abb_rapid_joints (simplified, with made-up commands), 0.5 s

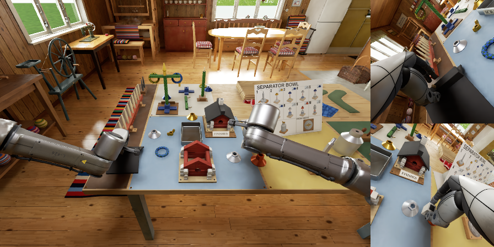R joints 46 53 -50 118 32 -94 82, 649 -253 151, -1 0 -100, 94 -34 0, 6, tips 16 34 134, 18 65 135, 7 48 68, -11 46 60. L joints 81 60 -118 112 13 -65 110, 682 287 89, 23 26 -94, -97 -4 -25, 33, tips 15 -26 134, 26 -76 135, 7 -75 135, -11 -43 71. Torso joints 716. Base. Head 0 38. Camera 143 0 648, 79 0 -62, 0 -100 0
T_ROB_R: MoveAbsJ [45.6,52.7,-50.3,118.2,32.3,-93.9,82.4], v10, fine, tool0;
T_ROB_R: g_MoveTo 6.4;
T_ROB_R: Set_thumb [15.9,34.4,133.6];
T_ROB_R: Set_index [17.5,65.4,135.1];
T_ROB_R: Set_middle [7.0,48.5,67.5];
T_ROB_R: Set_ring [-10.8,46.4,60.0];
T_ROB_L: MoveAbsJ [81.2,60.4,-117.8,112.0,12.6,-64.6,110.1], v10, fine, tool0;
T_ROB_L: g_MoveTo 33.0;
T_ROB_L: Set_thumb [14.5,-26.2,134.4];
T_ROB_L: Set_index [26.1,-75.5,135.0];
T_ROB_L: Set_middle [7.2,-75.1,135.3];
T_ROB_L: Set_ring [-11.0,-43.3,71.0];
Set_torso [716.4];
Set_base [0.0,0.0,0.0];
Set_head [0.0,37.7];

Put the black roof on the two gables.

T_ROB_R: MoveAbsJ [45.7,52.8,-50.3,118.3,32.5,-94.1,82.4], v10, fine, tool0;
T_ROB_R: g_MoveTo 0.0;
T_ROB_R: Set_thumb [20.0,74.4,114.5];
T_ROB_R: Set_index [25.1,24.5,111.1];
T_ROB_R: Set_middle [6.9,48.0,67.9];
T_ROB_R: Set_ring [-10.8,45.8,60.2];
T_ROB_L: MoveAbsJ [80.9,59.6,-118.8,111.0,11.7,-64.1,111.4], v30, fine, tool0;
T_ROB_L: g_MoveTo 28.0;
T_ROB_L: Set_thumb [15.5,-30.7,134.4];
T_ROB_L: Set_index [25.6,-73.5,135.5];
T_ROB_L: Set_middle [7.2,-71.6,135.3];
T_ROB_L: Set_ring [-11.0,-43.3,71.1];
Set_torso [715.0];
Set_base [0.0,0.1,0.0];
Set_head [-0.1,37.8];
